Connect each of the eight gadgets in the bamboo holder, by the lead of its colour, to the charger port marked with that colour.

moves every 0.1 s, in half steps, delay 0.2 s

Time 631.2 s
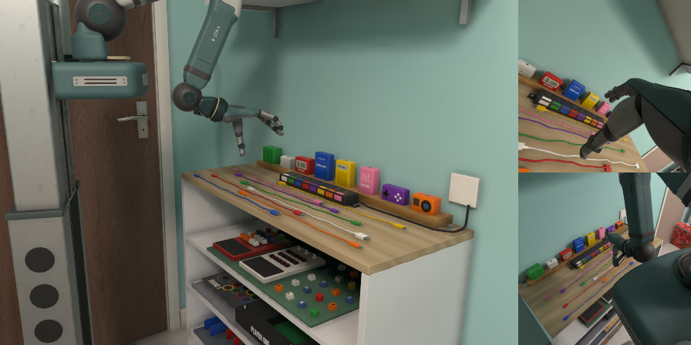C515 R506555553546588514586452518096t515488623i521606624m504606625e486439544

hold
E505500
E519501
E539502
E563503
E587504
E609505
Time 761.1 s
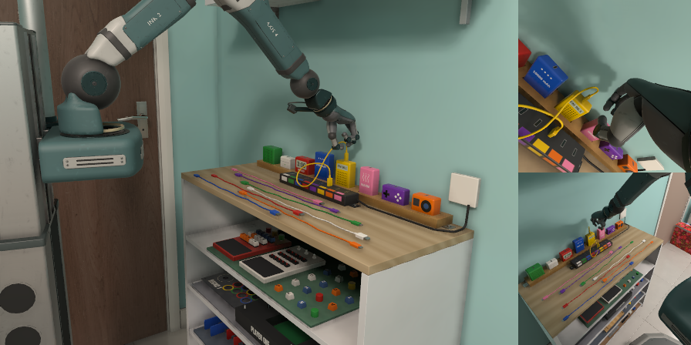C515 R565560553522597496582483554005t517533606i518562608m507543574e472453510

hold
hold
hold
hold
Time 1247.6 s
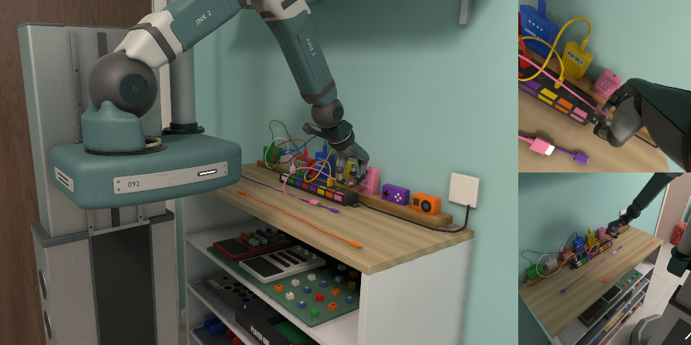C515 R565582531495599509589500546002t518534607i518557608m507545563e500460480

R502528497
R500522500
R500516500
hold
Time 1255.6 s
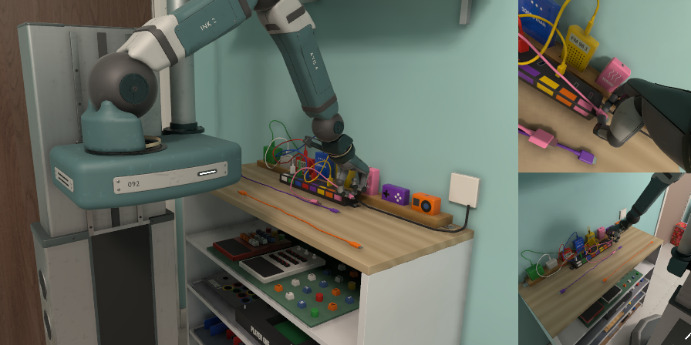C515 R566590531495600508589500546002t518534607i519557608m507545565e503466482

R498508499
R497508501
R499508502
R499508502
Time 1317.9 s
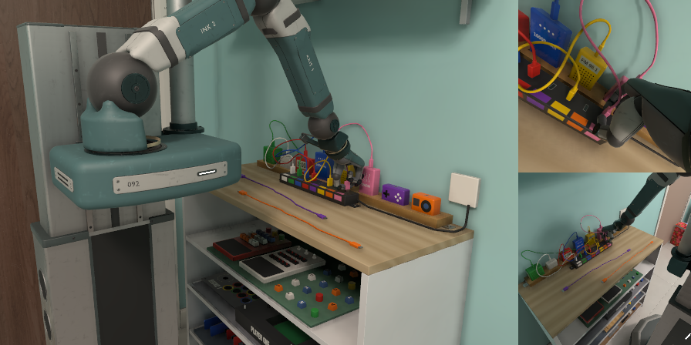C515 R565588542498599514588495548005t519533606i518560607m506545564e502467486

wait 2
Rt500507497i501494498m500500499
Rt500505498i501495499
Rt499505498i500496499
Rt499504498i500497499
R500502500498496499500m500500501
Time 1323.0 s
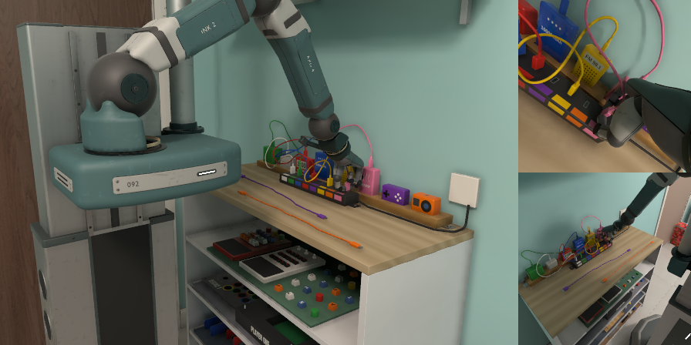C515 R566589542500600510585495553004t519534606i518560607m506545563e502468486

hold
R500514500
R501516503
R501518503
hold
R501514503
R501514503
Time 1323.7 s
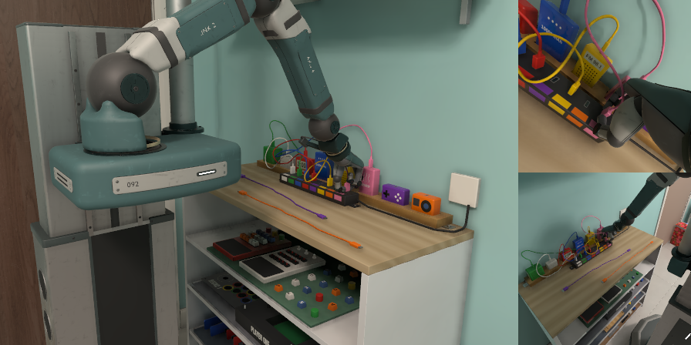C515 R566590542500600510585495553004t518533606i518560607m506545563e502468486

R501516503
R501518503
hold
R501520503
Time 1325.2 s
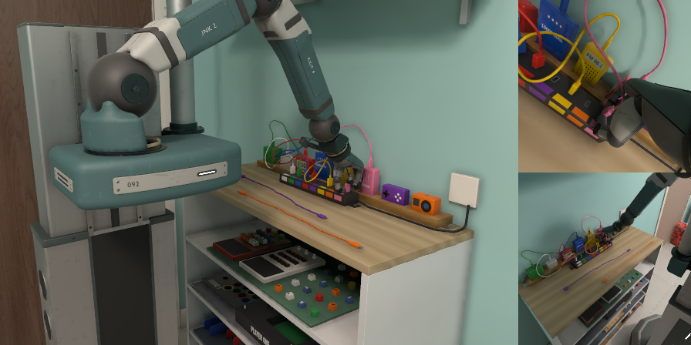C515 R566590542500600509585495553004t518534606i518560608m506545563e502468486

hold
Rt501515492i503486492
R498500499t500500499i500499500
Rt500498500i499502500
Rt500496500i499503500
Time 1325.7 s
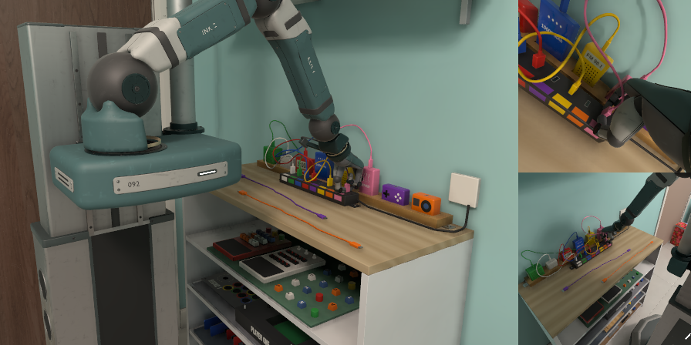C515 R566590542500600509585495553004t518534607i519560608m506545563e502468486

Rt500497501i499503500
Rt500498500
hold
hold
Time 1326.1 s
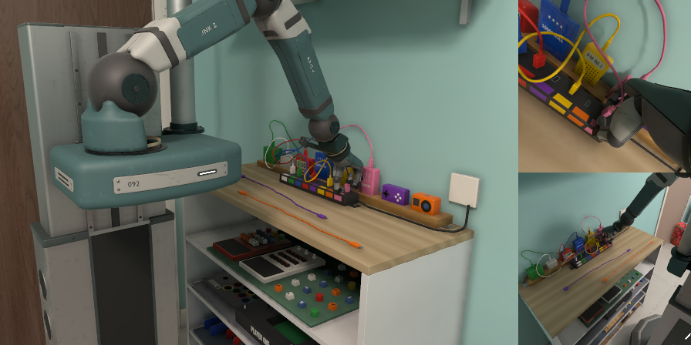C515 R565590542500600509585495553009t518531607i518563608m506545563e502468486

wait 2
R500492500
R500484500i500500499
R498480499
R498478499
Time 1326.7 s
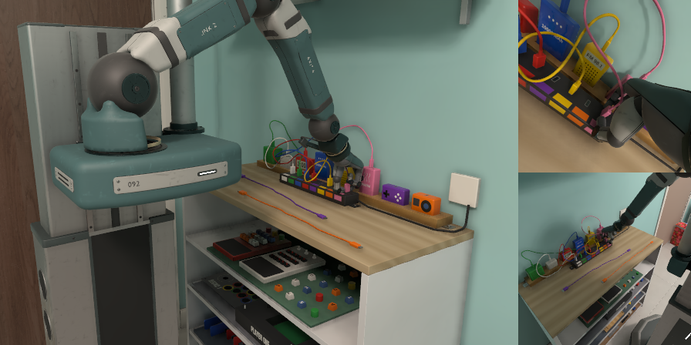C515 R565589542500600510585495553009t518530606i518564608m506545563e501467486

R499476497
R501472496i500500501
R501468491
R502462487498500499500
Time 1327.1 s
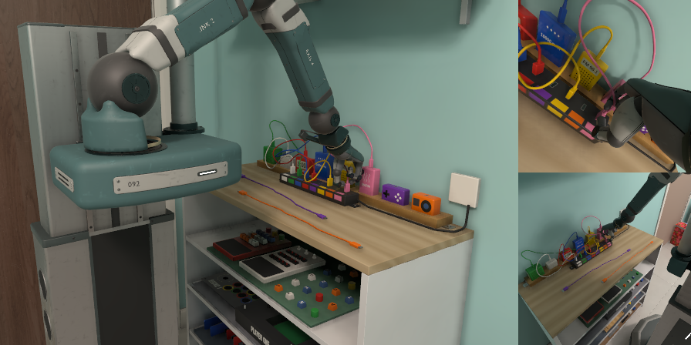C515 R565584541500600509585495553009t518530606i518564607m506545563e500463484

R498460482m500499502
R493456478m500499505
R482456476m500500506
R478460476500500500500m500500506
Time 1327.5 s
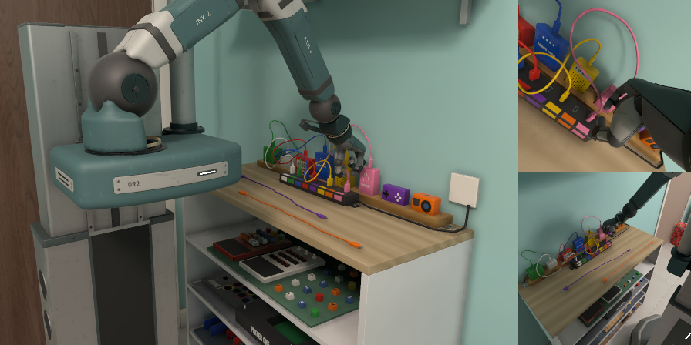C515 R565576538501600509585495553009t518530606i518564608m506545564e496457480

R485476483t499500500m500500506
R494490494m500499505
R500500500
hold
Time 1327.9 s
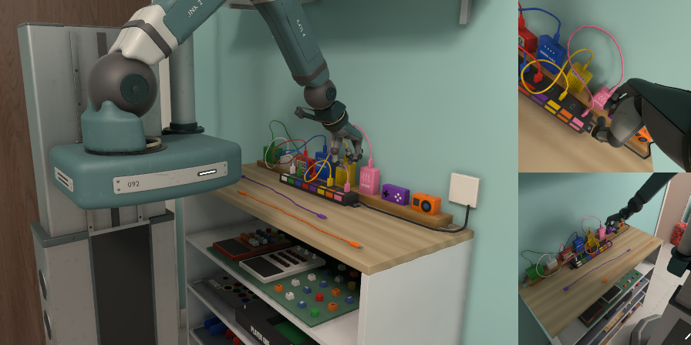C515 R562569534501600509585495553009t518530606i518564608m506544572e492452477

hold
R500500500500500500500
hold
hold
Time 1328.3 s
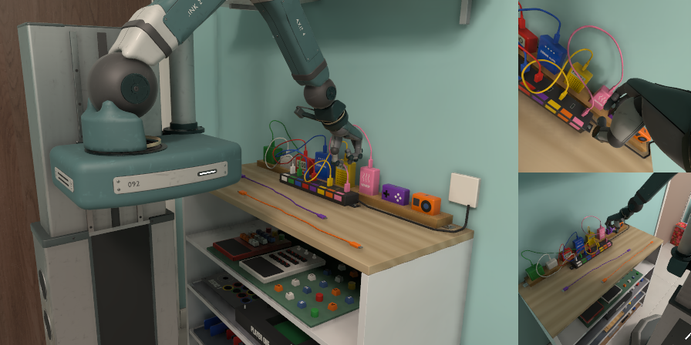C515 R562569534501600508585495553008t517530606i518564608m506543574e492452477

R492494497488488500500t500499500i500501499
R484490495479476499500
R483488494477472499500
R483490494477472499500t500499500i500501500
R483490494477470499500
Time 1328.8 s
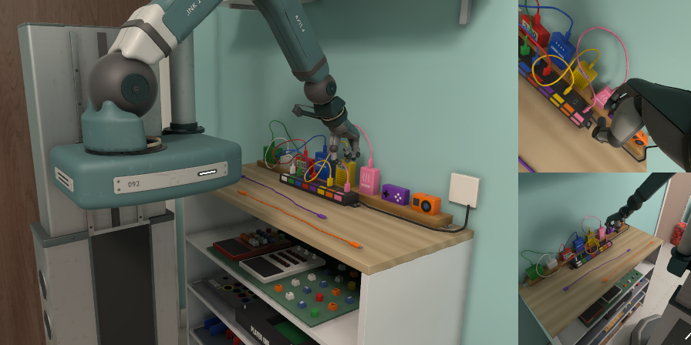C515 R559567533501600497577501564010t517530606i518565607m506543574e491450477

R483490494478470500500
R483490494478470500500
R483490494478470500500
R482492495480470501500
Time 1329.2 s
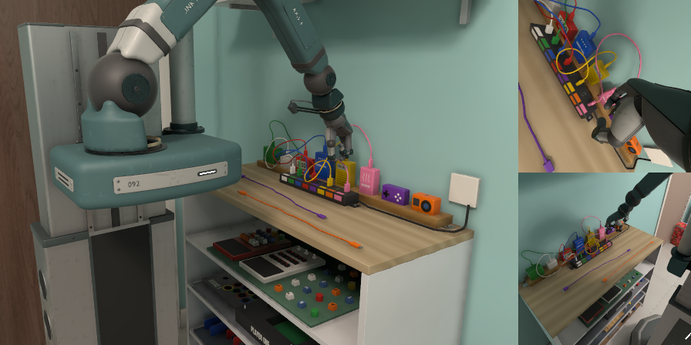C515 R556565531504598481561513578010t517529606i518565607m506543574e489449476

R481494497480470501500
R481494497480468501500
R482494495482468502500
R481494497482468502500
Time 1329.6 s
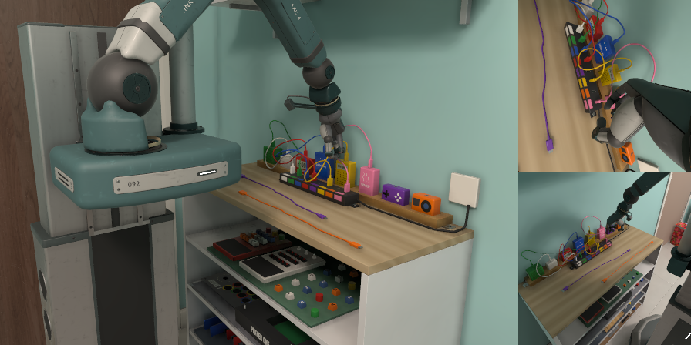C515 R552564529510594468541526588010t517529606i518565607m506543574e487448477

R481496497483468503500
R481496497483468503500
R481496497483468503500
R478498497484466502500
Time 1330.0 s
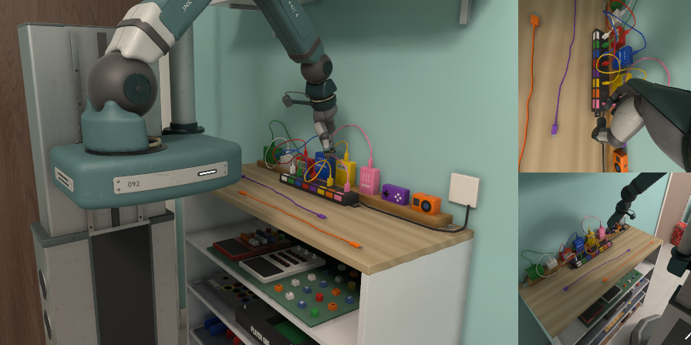C515 R548563528517590459519538591010t517529606i518565607m506543574e486448478

R478498497486466503500
R479498499485468505500
R481498497485468505500
R481500497487466506500
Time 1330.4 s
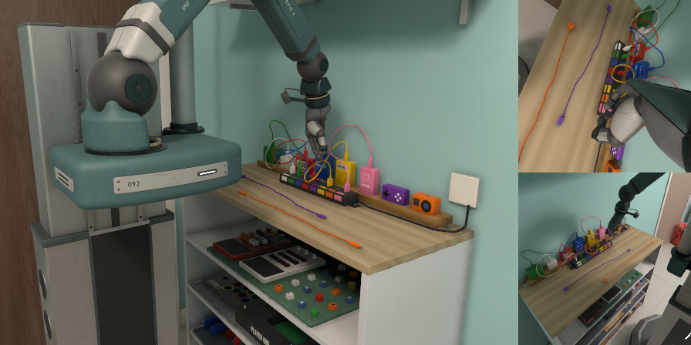C515 R544562528526585455495548588010t517529606i518565607m506543574e485448479

R478498497487466506500
R478498497487466506500
R478498497488466507500
R481500497488466507500
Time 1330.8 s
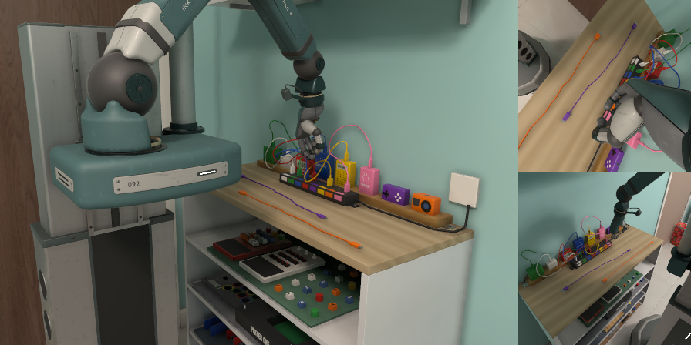C515 R540562527535582454472556578010t517529606i518565607m506543574e484448480

R481500497490468505500
R487500498493480503500
hold
hold
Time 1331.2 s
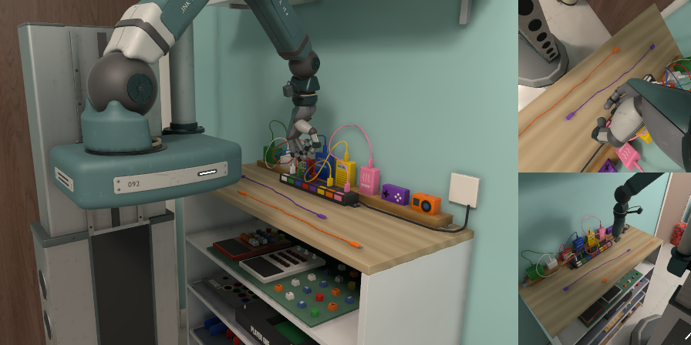C515 R537561527541580457454559566010t517529606i518565607m506543574e483448481

hold
R500500500500500500500 B498500500
B490500500
B480500500
B469500500
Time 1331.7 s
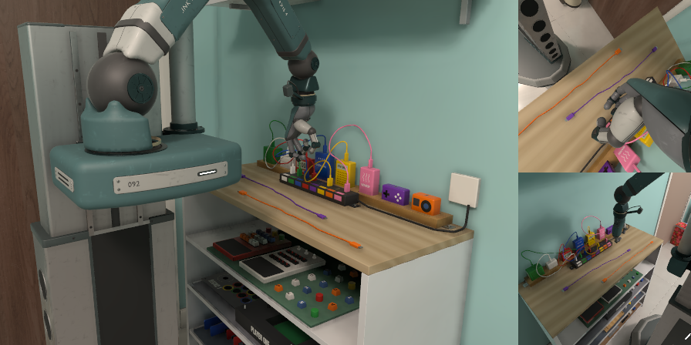C515 R537561527541580457453559566010t517529606i518565607m506543574e482448483

B459500500
B451500500
B444500500
B438500499
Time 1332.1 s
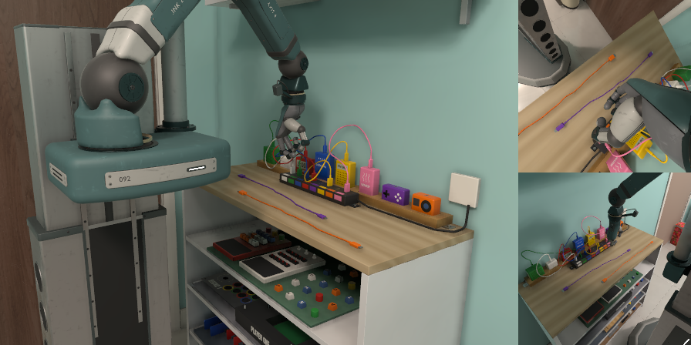C515 R528561539541580457453559566010t517529606i518565607m506543574e473448496

R500498500 B434500499
B432500500
B432500500
B434500499
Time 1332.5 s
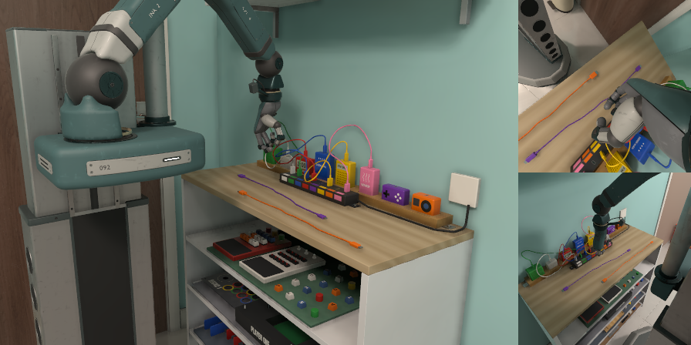C515 R513561561541580457454559566010t517529606i518565607m506543574e456448519

B437500499
B441500500
B448500500
B456500500
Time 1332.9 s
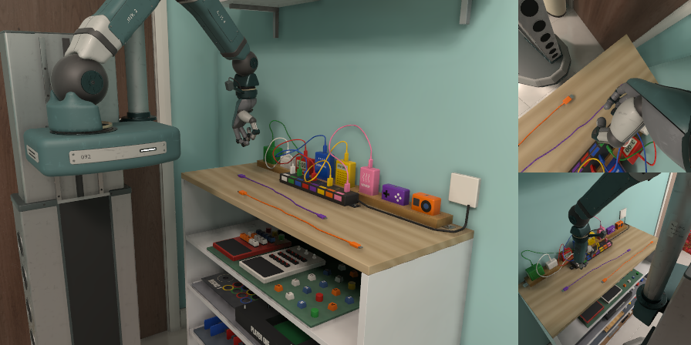C515 R497561584541580457454559566010t517529606i518565607m506543574e441448541

B465500500
B475500500
B485500500
hold
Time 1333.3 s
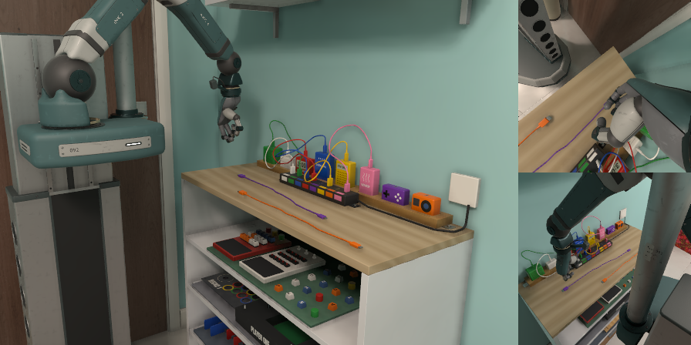C515 R486561598541580457454559566010t517529606i518565607m506543574e432448554

hold
hold
hold
hold
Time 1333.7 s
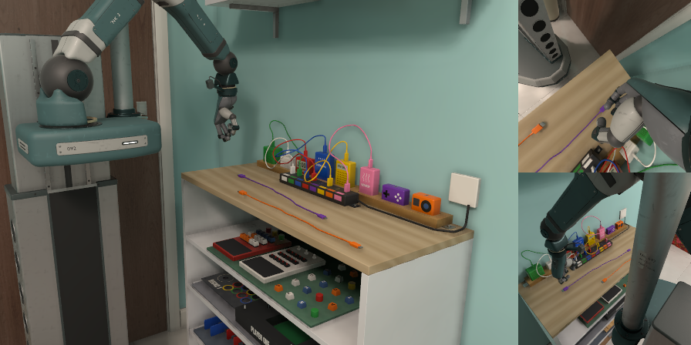C515 R485561600541580457454559566010t517529606i518565607m506543574e431448555

R502506504495486504500
R505514508491472506500
R506518513490466508500
R504518512490466508500
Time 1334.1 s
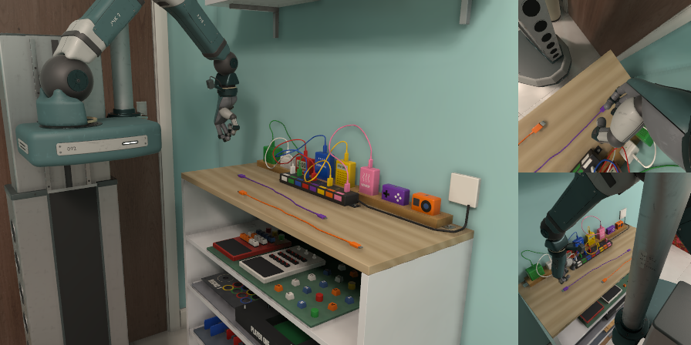C515 R485562601543580458448560561010t517529606i518565607m506543574e432450557

R505518510491466511500
R505516510491466511500
R505516510493468510500
R503518509493468510500
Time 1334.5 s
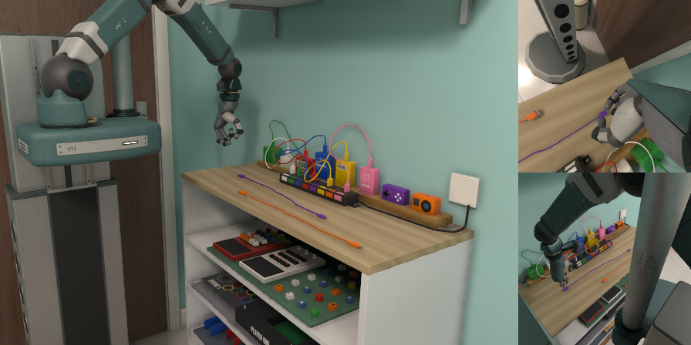C515 R487566604547580464431559541010t517529606i518565607m506543574e436456562

R502518511492466512500
R502518511494466513500
R502518511494468513500
R502518508494468513500
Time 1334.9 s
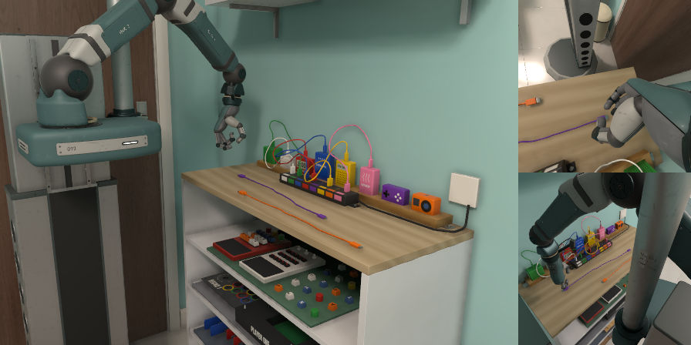C515 R488570606549583471418555519010t517529606i518565607m506543574e438461566

R501518510496468514500
R501520510495468516500
R501520510495468516500
R502518508496468517500
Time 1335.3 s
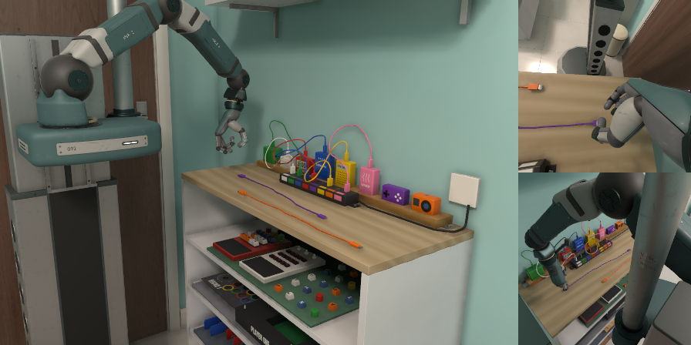C515 R488574609546586480411546496010t517529606i518565607m506543574e441468570

R502518508497468515500
R501518510499468516500
R501518510498470518500
R501520510498470518500
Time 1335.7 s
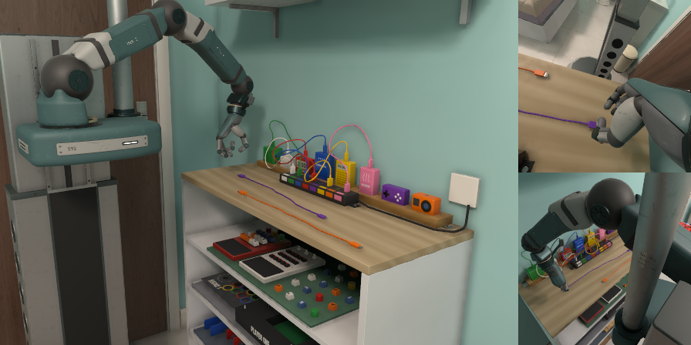C515 R488578611539591488410535473010t517529606i518565607m506543574e443475573

R501520510500470519500
R501518510499470521500
R501518510499470521500
R502518508500474519500
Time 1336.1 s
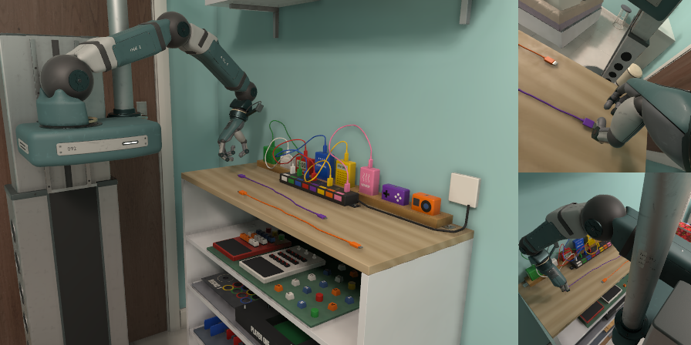C515 R488583613527596494415521452010t517529606i518565607m506543574e446484576

R500512504501484513500
hold
hold
hold
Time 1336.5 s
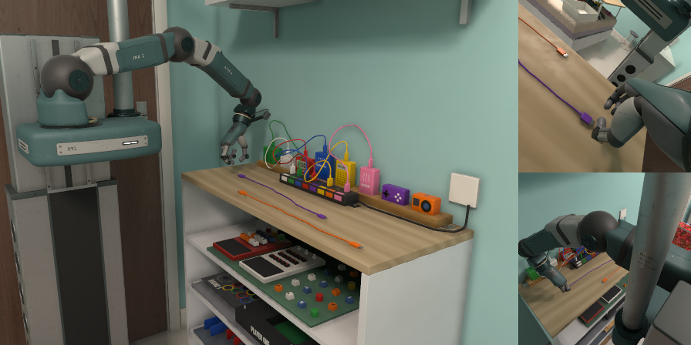C515 R488586615517599497421512439010t517529606i518565607m506543574e447491577

hold
R510518495499502502500
R518536488497502505500
R519544486496502507500
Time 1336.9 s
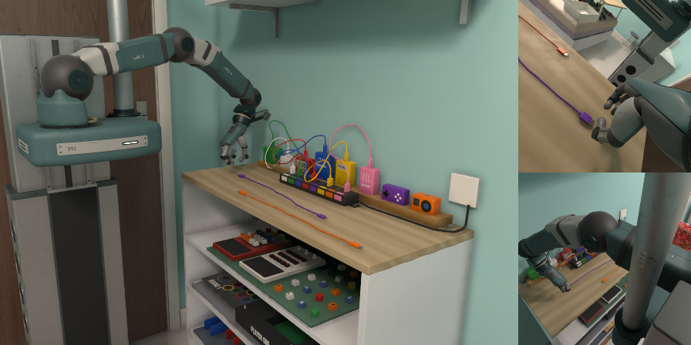C515 R488587615516599497421511440010t517529606i518565607m506543574e448492577

R514536490497502505500
R506526494
R501516498
R500512500
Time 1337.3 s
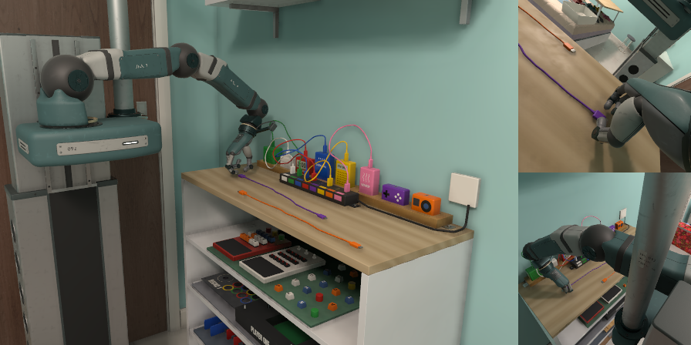C515 R491595612513599494420507441010t517529606i518565607m506543574e451502577

R500510500
R500506500
hold
hold
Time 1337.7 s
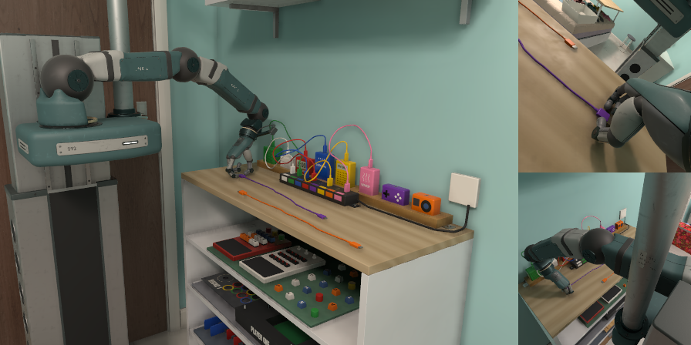C515 R492597612513599494420507441010t517529606i518565607m506543574e451504577

Rt500505500i500495500
hold
hold
Ri500495500
Rt500499499i500498499
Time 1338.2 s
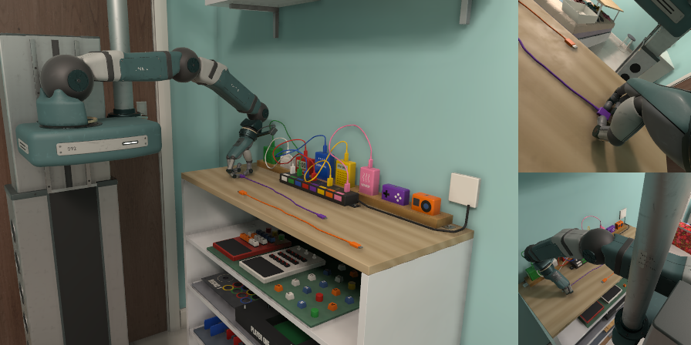C515 R492597612513599495420507441005t517533606i518561608m507543574e451504577

Rt501502498i501496498m500500497
Rt501505497i501494496
Ri501495497m500500497
R498500499t500507497i501493497m500500497
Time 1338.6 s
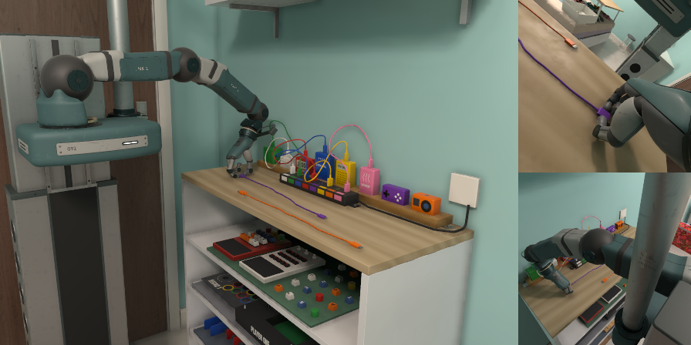C515 R492597612513599495420507441004t518532606i518560607m507543572e451504577

Rm500500497
Rm500500497
Rm500500497
R500494500
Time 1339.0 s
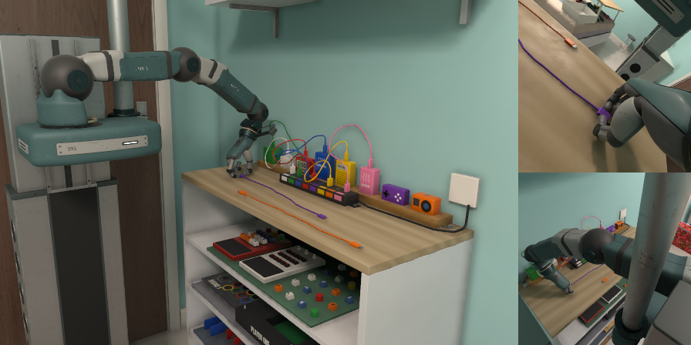C515 R491597612513599495420507441004t518533606i518560608m507544569e451504577

R500486500t500506497m500500497
R500480500
R500480500m500500497
hold
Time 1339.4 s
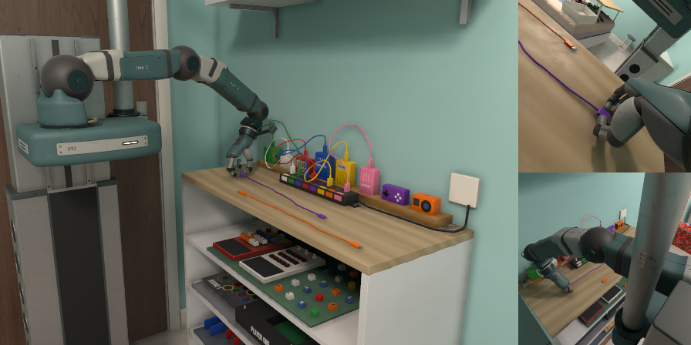C515 R492595612513599495420507441004t518533606i518560608m507544565e451502577

R498496499
Rm500501499
hold
R500500500
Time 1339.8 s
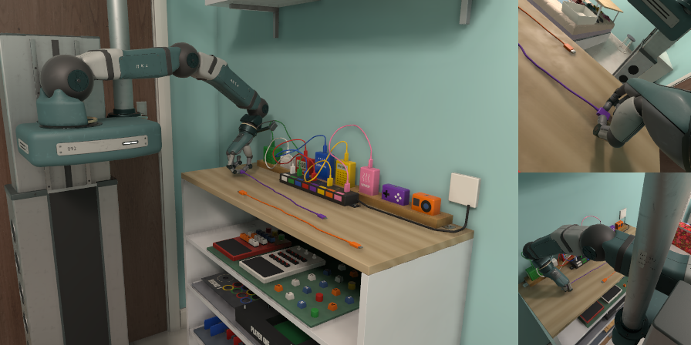C515 R491593612513599495420507441004t518533606i518560608m507544563e450501577

hold
R500498500498502499500
R498490499499512490500
R498484499499524480500
R498480499499530476500
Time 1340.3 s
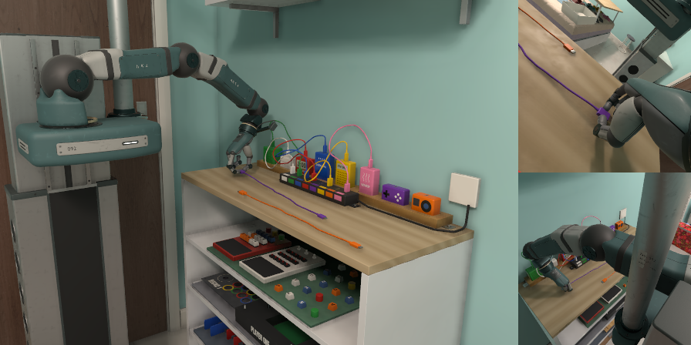C515 R491593612514599494419508442004t518533606i518560608m507545563e450499577

R498480499499530476500
R498478499500530478500
R497478498500532478500
R498480499501532479500
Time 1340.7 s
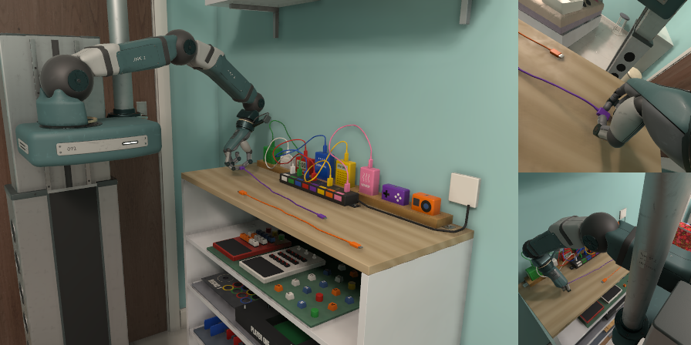C515 R492589612529595489411522460004t518533606i518560608m507545563e448488575

R498480499503532481500
R499480497503532481500
R499480497503534481500
R499480494505534482500
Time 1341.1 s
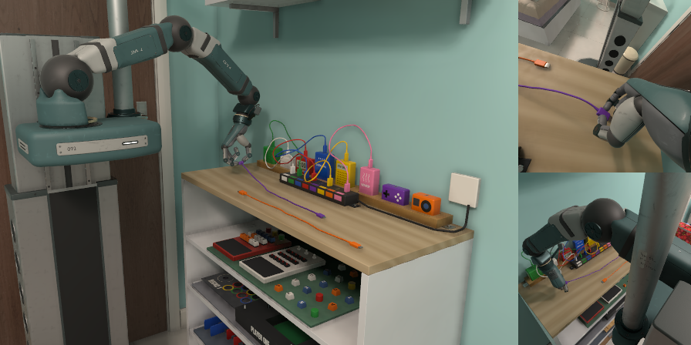C515 R492584611540590481409537483004t518533606i518560608m507545563e446480573

R499480494505532484500
R499480494505534484500
R499480494505534484500
R499480494507534485500
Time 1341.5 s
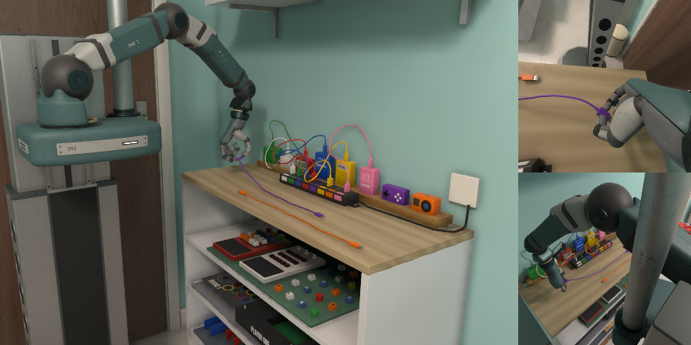C515 R492580610546585473413549507004t518533606i518560608m507545563e443472571

R499482494507534485500
R499482494508536488500
R499480494508536488500
R500480493509534489500
